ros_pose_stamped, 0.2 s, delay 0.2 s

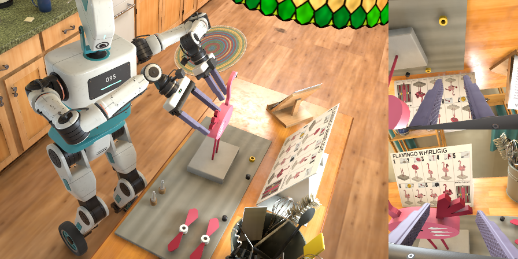R 588 80 288, 72 42 -55, 31 -91 -28, 90. L 454 334 199, 64 20 -74, -32 95 -2, 40. Base. Camera 1179 -774 1148, -46 60 -66, 74 67 9
right_pose: {position: {x: 0.5876, y: 0.0799, z: 0.2884}, orientation: {x: -0.878, y: -0.078, z: -0.430, w: 0.198}}
right_gripper: {position: 0.0902}
left_pose: {position: {x: 0.4539, y: 0.3341, z: 0.1987}, orientation: {x: -0.154, y: 0.921, z: 0.050, w: 0.354}}
left_gripper: {position: 0.0404}
base: {forward: 0.0000, left: 0.0000, turn_left: 0.000}

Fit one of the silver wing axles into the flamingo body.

right_pose: {position: {x: 0.5706, y: 0.0673, z: 0.3002}, orientation: {x: -0.879, y: -0.083, z: -0.426, w: 0.197}}
left_pose: {position: {x: 0.4542, y: 0.3341, z: 0.1990}, orientation: {x: -0.154, y: 0.921, z: 0.050, w: 0.354}}
base: {forward: -0.0002, left: 0.0000, turn_left: 0.000}
